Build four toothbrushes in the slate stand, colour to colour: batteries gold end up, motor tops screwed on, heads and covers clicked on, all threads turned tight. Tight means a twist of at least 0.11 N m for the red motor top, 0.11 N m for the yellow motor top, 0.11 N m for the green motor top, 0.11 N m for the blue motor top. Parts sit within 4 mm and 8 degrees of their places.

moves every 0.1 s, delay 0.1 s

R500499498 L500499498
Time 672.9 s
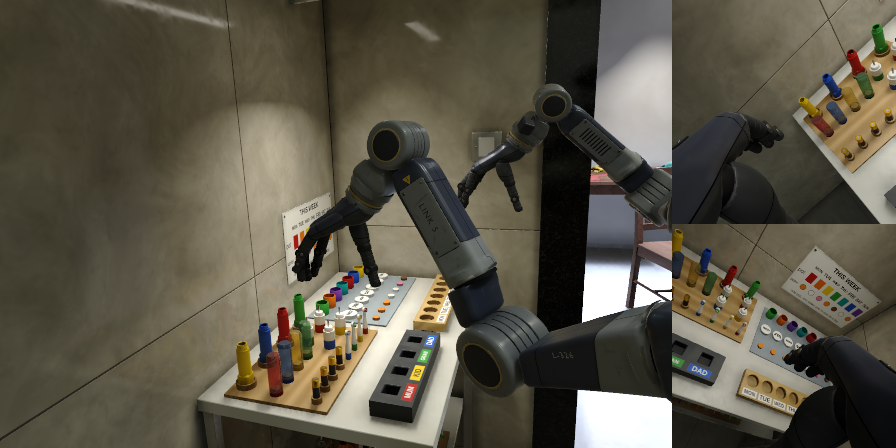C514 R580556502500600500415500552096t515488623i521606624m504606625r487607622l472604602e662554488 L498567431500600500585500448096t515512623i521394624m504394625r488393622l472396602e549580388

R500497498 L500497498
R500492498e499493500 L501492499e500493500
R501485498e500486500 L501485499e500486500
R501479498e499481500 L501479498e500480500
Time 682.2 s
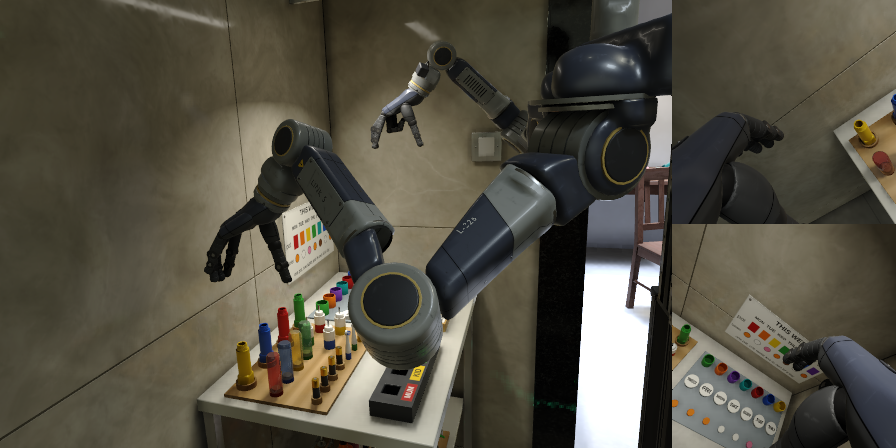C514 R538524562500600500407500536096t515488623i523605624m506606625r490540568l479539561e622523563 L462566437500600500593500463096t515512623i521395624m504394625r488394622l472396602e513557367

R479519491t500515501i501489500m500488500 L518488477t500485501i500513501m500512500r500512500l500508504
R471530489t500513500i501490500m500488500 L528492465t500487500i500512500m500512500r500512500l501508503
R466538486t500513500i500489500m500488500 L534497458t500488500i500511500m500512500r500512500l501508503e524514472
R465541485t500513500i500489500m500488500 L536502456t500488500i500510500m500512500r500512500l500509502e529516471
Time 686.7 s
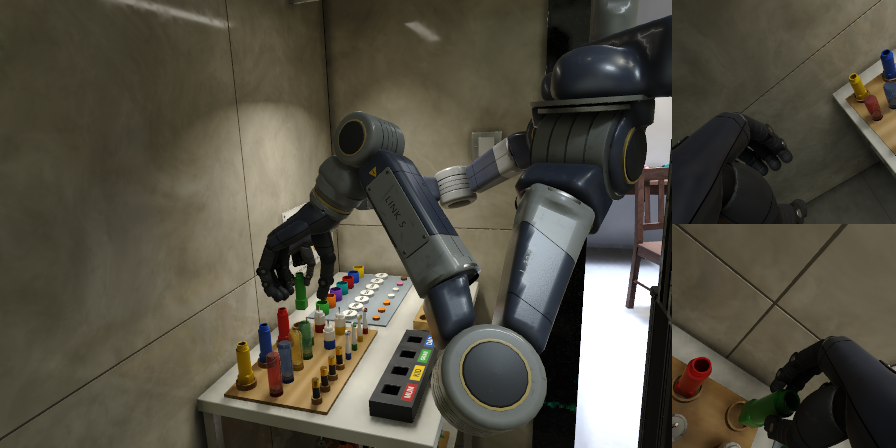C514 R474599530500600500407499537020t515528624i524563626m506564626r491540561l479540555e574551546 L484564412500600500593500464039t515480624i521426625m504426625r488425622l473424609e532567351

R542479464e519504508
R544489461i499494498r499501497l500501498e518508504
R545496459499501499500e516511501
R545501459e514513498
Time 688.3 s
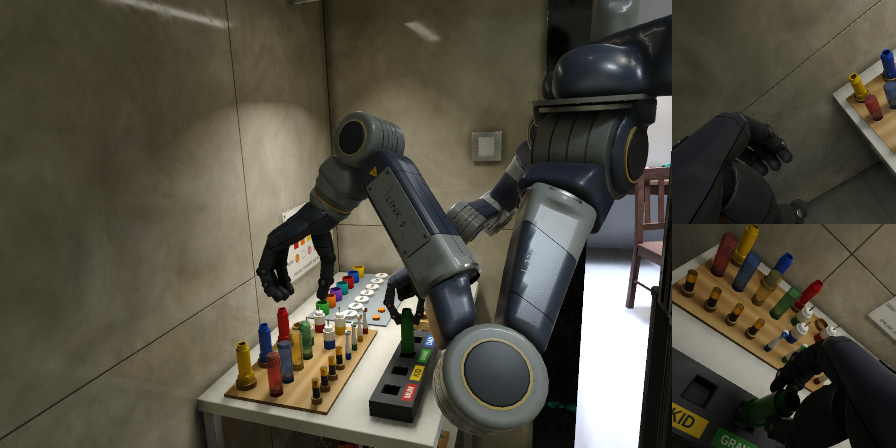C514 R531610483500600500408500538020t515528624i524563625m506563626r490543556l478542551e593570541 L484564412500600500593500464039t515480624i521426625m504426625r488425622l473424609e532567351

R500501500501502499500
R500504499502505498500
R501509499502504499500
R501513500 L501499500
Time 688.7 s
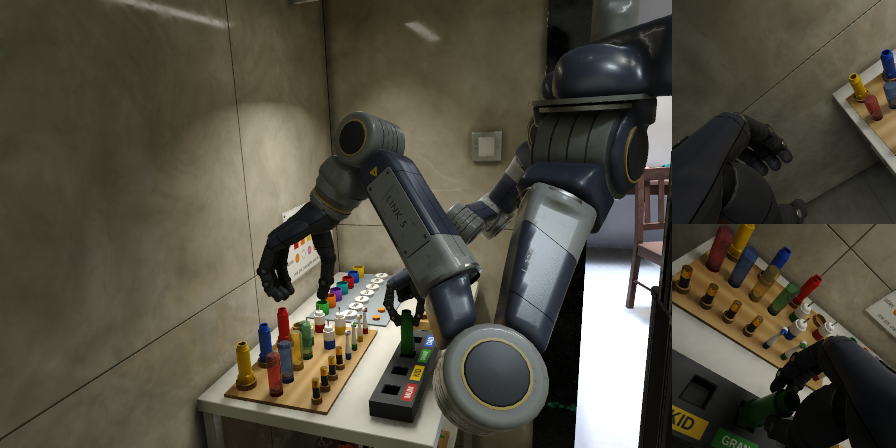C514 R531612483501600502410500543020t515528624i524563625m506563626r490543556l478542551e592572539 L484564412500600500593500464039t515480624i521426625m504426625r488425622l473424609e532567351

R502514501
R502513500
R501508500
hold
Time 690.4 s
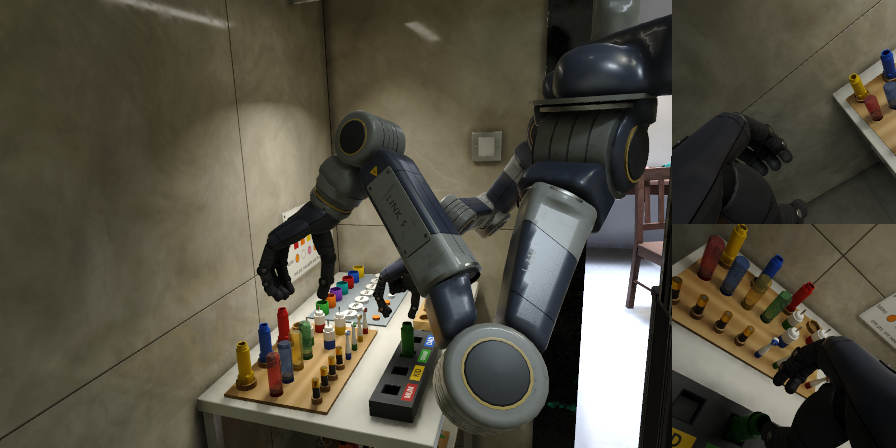C514 R523603486501600502409500542038t515520625i524573625m507574626r490541562l478540555e586568539 L485564412500600500593500464039t515480624i521426625m504426625r488425622l473424609e532567351

R449493526499498501500r500500502l500500503e483486505
R449498526r500500502l500500502e482486503
R449502526499499501500e481486501
R448504526500498501500r500500502l501500501e479486498
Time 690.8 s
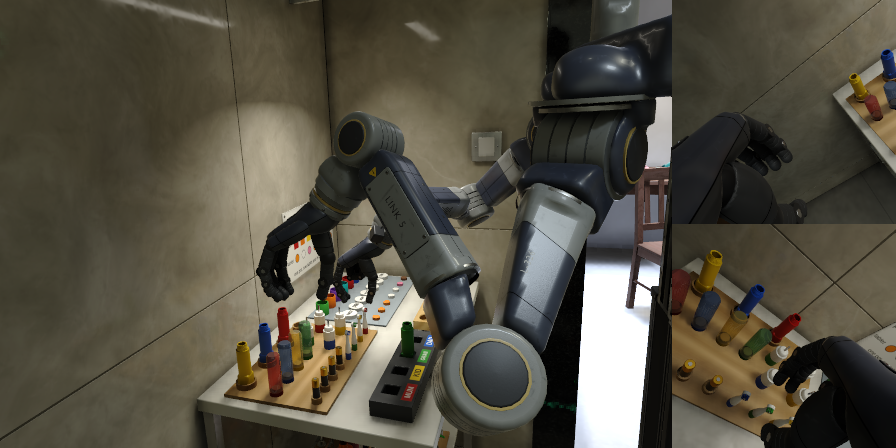C514 R502601495502600501408501540039t515520625i524573625m507574626r490541565l478540558e579563540 L484564412500600500593500464039t515480624i521426625m504426625r488425622l473424609e532567351

R448506527l501499501e478487495
R449507527500499502500e476487493
R450509526499499502500e475487490
R454511524499499501500e475488486
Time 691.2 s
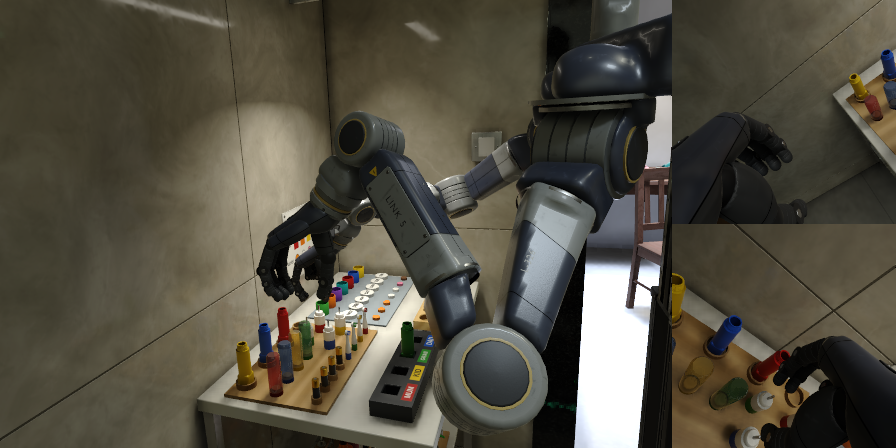C514 R478603505501600501408501538039t515520625i524573625m507574626r490541566l479539559e569557538 L484564412500600500593500464039t515480624i521426625m504426625r488425622l473424609e532567351

R465511519500499501500e479491486
R477509513
R489506507
hold
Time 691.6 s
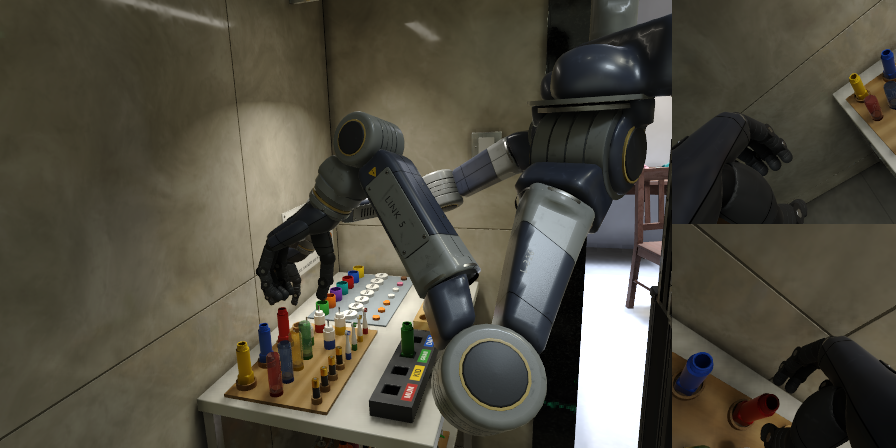C514 R461608513501600499407501537039t515520625i524573625m507574626r490541566l479539559e560553532 L484564412500600500593500464039t515480624i521426625m504426625r488425622l473424609e532567351

R502500501
hold
hold
hold
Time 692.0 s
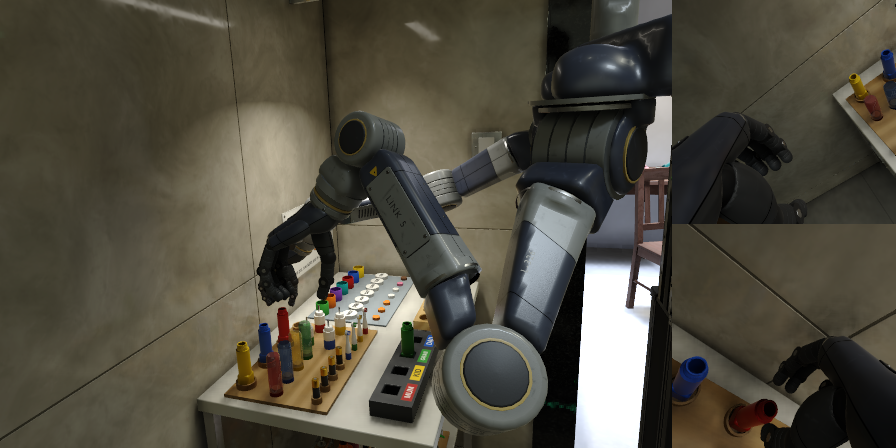C514 R461608513500600500407500537039t515520625i524573625m507574626r490541566l479539559e560553532 L484564412500600500593500464039t515480624i521426625m504426625r488425622l473424609e532567351

hold
R502500500
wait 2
R501500500
hold
R501505500t500506500i499495500m500494500
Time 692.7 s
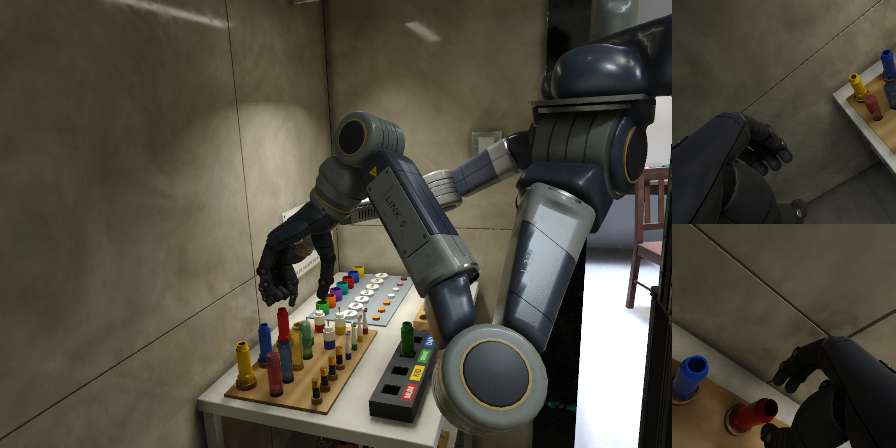C514 R461608513500600500407500537039t515520625i524573625m507574626r490541566l479539559e560553532 L484564412500600500593500464039t515480624i521426625m504426625r488425622l473424609e532567351

R502514500
R502521500t500505500i500494500m500494500
R501522500t500505500i500495500m500494500
R501516500t500504500i500495500m500494500
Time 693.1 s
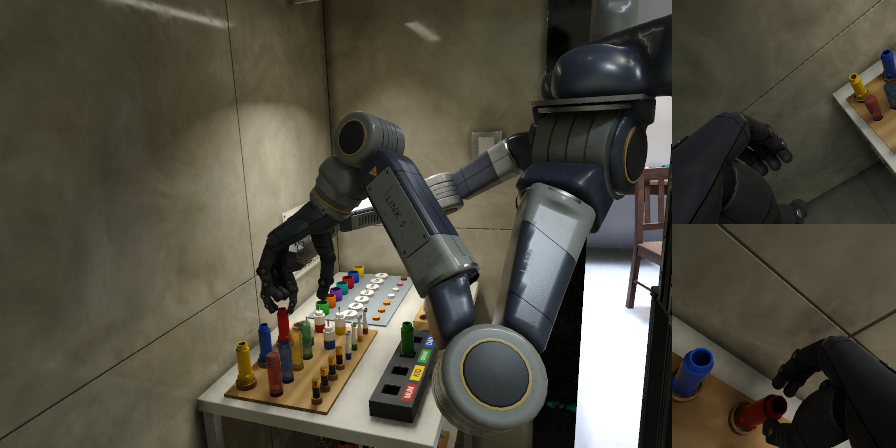C514 R461616513501600500407501537027t515525625i524567626m507567626r490541566l479539559e560556529 L484564412500600500593500464039t515480624i521426625m504426625r488425622l473424609e532567351

R502506500t500505500i500494500m500494500
Rt500500499i500494500m500500499
R502500500t500504499i500499500m500498499
Rt501509498i499498499m499496498r500500498l500500499
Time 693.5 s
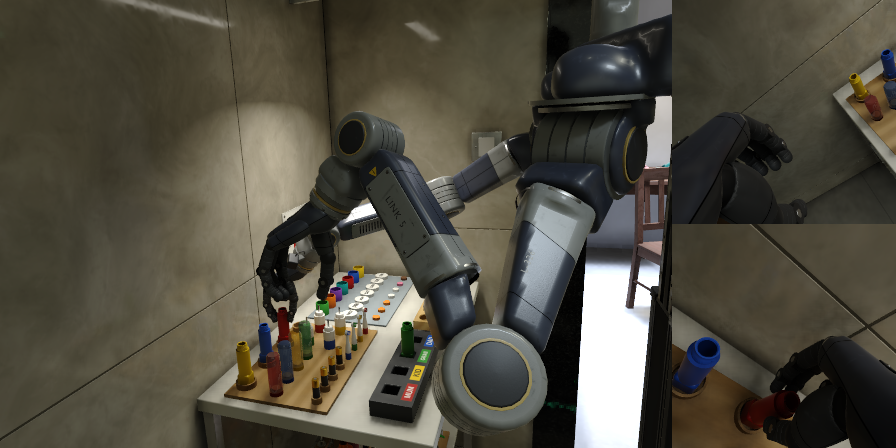C514 R461618513500600500407500537022t515526625i524563626m507564626r490541566l479539559e560557529 L484564412500600500593500464039t515480624i521426625m504426625r488425622l473424609e532567351

Rt501510498r500500497l500500497
R501493500t501510498i499496499m500495499l501500497
R501482500i499495498m500494498r500500497
R503466498t500509498r500500497l501501498e499487510
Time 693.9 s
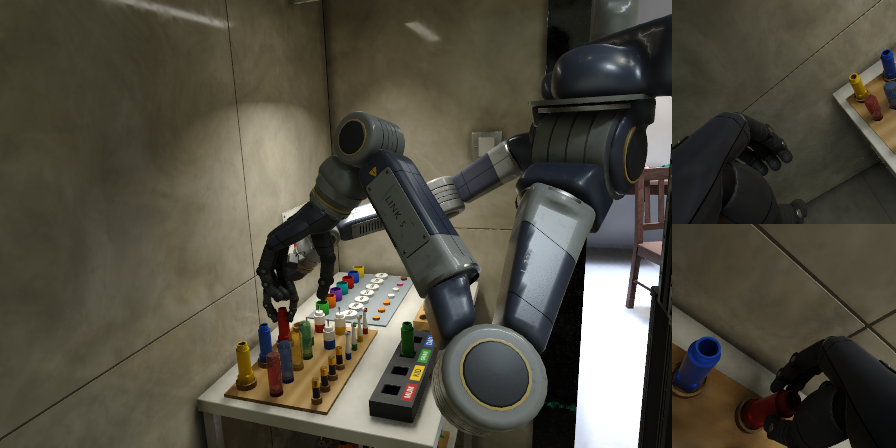C514 R461618513501600500407500537021t515528624i524563626m506564626r490540564l479539557e560556529 L484564412500600500593500464039t515480624i521426625m504426625r488425622l473424609e532567351

R507452494l500500498e500483513
R515450484t500510497r500500497l500500498e502485512
R526458470t501512497m500494498l500500498e505492510
R535470460t501513497i500495499m500493498r500500497l500501498e505499506
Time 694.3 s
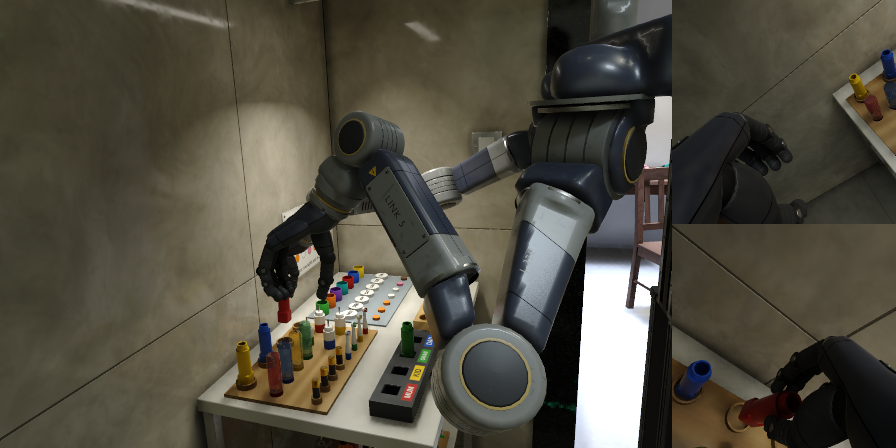C514 R465597508500600500407500537020t515528624i523563625m506564625r491540560l479540554e561550535 L484564412500600500593500464039t515480624i521426625m504426625r488425622l473424609e532567351

R540481455m500493497l500501498e503504501
R541492452i499494498r499501498l500501498e501507496
R541499451e499510492
R542505450t500513496l500501499e497512488
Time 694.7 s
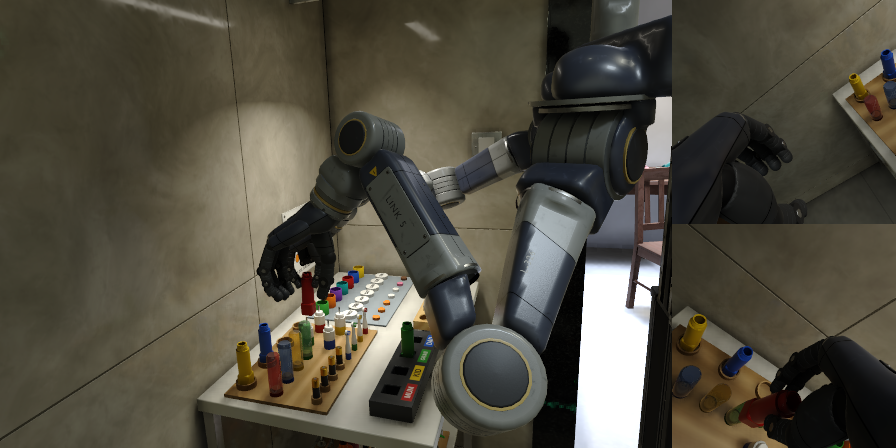C514 R483590489500600500407500537020t515528625i524562625m506563625r490541557l479541552e563553535 L485564412500600500593500464039t515480624i521426625m504426625r488425622l473424609e532567351

R542509451r500501499e495514484
R541513452e494515480
R541517453500501499500e493515477
R539521455t501511497i499496499m500494498r500501499e494516475
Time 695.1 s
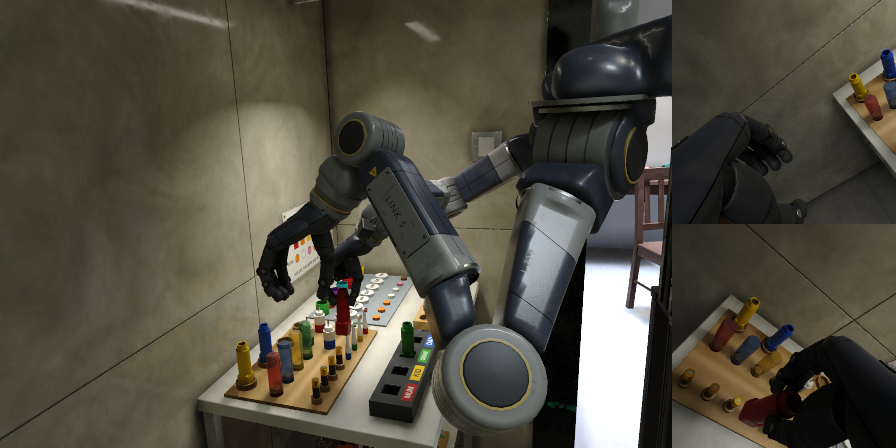C514 R502595468500600500407500537020t515528624i524562625m506564625r490542557l478542551e561560526 L484564412500600500593500464039t515480624i521426625m504426625r488425622l473424609e532567351

R536525458t501513497i499495499m500493498e496518474
R529527466t501511497i499496499m500494498r500501499e500517478
R519526479t500509498i500496499m499495498e503513486
R510519490m499494498e503508493
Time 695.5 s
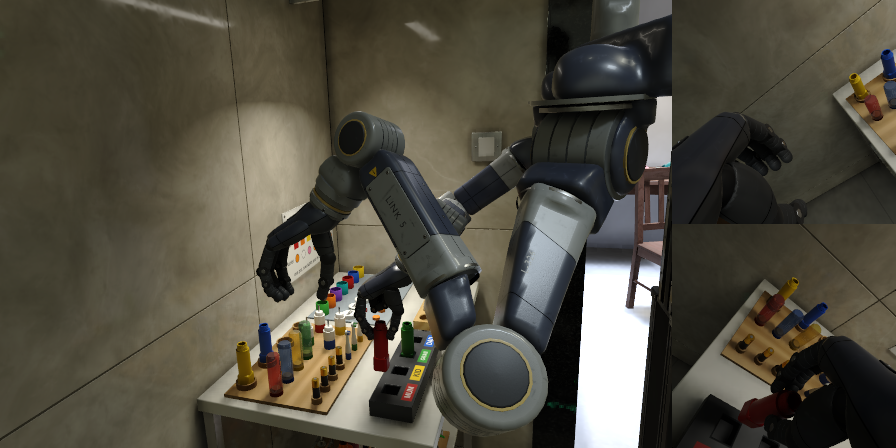C514 R516605453500600500407500538020t515528624i523563625m507564626r490543556l478542551e560566518 L484564412500600500593500464039t515480624i521426625m504426625r488425622l473424609e532567351

R505508497
hold
R501499501
hold
